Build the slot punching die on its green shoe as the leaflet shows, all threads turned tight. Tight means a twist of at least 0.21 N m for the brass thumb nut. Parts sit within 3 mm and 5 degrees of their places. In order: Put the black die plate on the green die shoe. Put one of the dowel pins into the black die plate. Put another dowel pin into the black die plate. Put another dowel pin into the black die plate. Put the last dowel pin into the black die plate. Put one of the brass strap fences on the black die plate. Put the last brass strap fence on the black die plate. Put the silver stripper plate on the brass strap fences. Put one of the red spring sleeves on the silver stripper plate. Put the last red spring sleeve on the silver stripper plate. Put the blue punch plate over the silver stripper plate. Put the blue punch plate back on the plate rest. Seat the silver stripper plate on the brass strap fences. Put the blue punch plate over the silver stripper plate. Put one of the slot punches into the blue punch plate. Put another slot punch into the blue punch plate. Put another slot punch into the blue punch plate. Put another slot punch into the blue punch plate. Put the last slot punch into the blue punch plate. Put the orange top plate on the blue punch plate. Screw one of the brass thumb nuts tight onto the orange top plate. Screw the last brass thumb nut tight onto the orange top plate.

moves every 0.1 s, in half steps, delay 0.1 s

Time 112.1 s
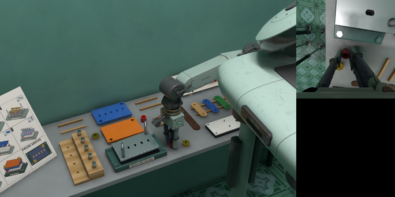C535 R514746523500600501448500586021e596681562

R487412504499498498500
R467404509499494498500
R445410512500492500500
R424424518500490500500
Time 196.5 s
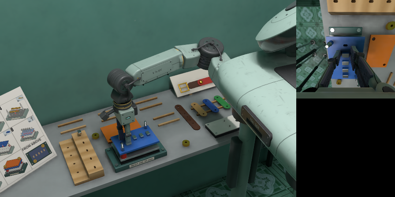C535 R471730511500600500461500592028e550670554

R498484501
R491466505e497494497
R471458516500500500503
R446462528
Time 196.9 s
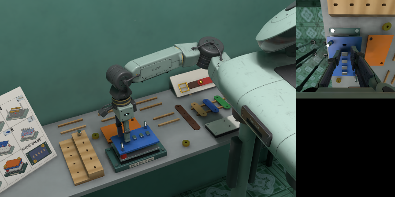C535 R468724513500600500461500592028e549669553

R419470541
R403480550
R397490552
R396500555
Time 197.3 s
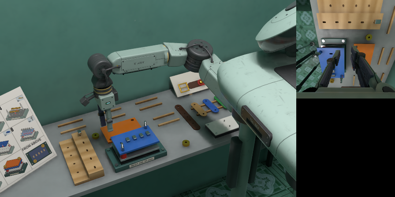C535 R449719523501600499461501592031e535669546

R395512553
R397524552
R410542546
R426554539
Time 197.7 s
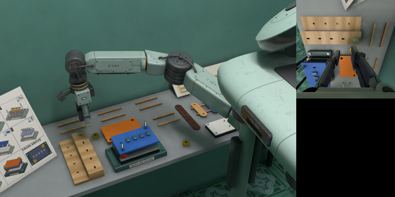C535 R428724533501600499461501592031e517675533

R454554526
R477546512
R493526504
hold
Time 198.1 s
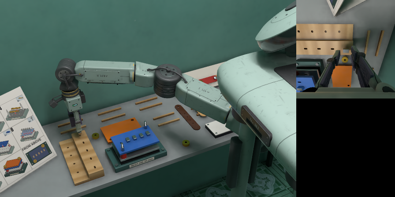C535 R421733537500600500461501592031e511681527

hold
hold
hold
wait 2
R498512501
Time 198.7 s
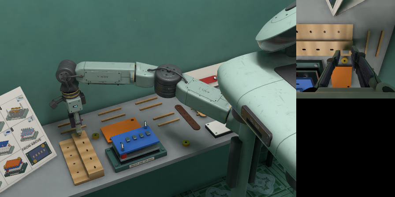C535 R421733537500600500461500592031e511681528

R498524501
R498528501
R501522502
R500512500
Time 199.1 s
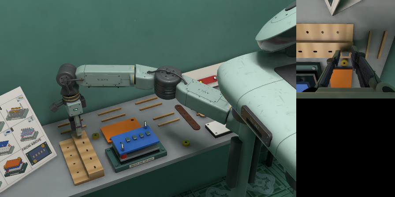C535 R421737537500600500461500592031e511683528

R500504500
hold
R500500500500500500478
hold
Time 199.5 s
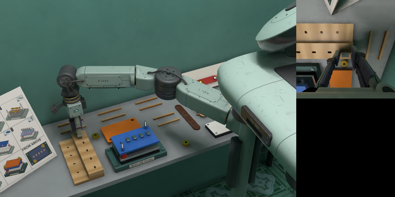C535 R421738537500600500461500592030e511684529

hold
hold
hold
hold
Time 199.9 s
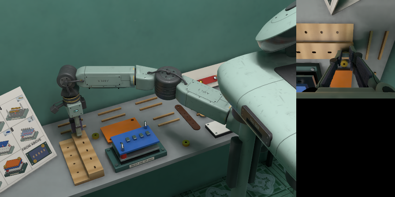C535 R421738537500600500461500592019e511684529

hold
hold
hold
hold
R500480500
